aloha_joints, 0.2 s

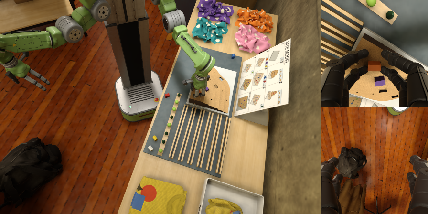R joints 62 -21 89 49 109 160 -11, 268 -549 222, 0 0 -100, 54 84 0, 126, tips 18 -74 147, 18 74 147, -18 74 147, -18 -74 147. L joints 7 -19 78 42 41 -125 31, 492 260 109, 0 5 -100, -100 8 0, 22, tips 18 19 146, 18 -19 147, -18 -20 147, -18 19 147. Torso joints 787. Base. Camera 943 -100 1028, -41 14 -90, 29 96 1
[0.126, -0.336, 1.368, 0.728, 0.721, -2.182, 0.546, 0.17, 0.018, 0.019, 0.146, 0.018, -0.019, 0.147, -0.018, -0.020, 0.147, -0.018, 0.019, 0.147, 1.082, -0.364, 1.557, 0.852, 1.902, 2.799, -0.184, 1.00, 0.018, -0.074, 0.147, 0.018, 0.074, 0.147, -0.018, 0.074, 0.147, -0.018, -0.074, 0.147, 0.787, 0.000, 0.000, 0.000]

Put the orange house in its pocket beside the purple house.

[0.126, -0.338, 1.368, 0.730, 0.720, -2.180, 0.545, 0.23, 0.018, 0.024, 0.146, 0.018, -0.025, 0.147, -0.018, -0.021, 0.145, -0.018, 0.021, 0.145, 1.082, -0.364, 1.557, 0.851, 1.902, 2.799, -0.184, 1.00, 0.018, -0.074, 0.147, 0.018, 0.074, 0.147, -0.018, 0.074, 0.147, -0.018, -0.074, 0.147, 0.787, 0.000, 0.000, 0.000]
